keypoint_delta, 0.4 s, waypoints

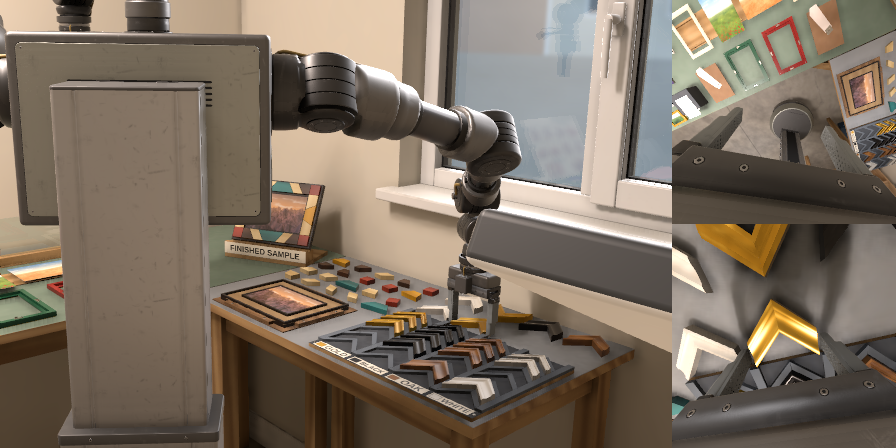R 306 607 1617, 0 100 -1, 65 -1 -76, 95. L -550 121 1697, 0 100 0, 100 0 8, 110. Base. Camera 619, 0 23 97, 100 -2 0

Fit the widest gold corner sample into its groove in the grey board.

R500500500528501468473501533 L500500500 B500500500
